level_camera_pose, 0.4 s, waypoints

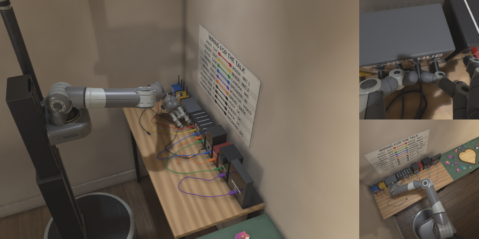R 10 1338 1661, 59 80 10, 15 2 -99, 3, tips 0 -14 157, 30 95 177, 0 12 163, -30 94 176. Base. Camera 1382, -1 64 77, 100 1 0
R503835665559580510515502401003t500500500i500500500m500500500r500500500 B500500500

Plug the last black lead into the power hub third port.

R502835665559580510514502401017t500491500i500507496m500509499r500507496
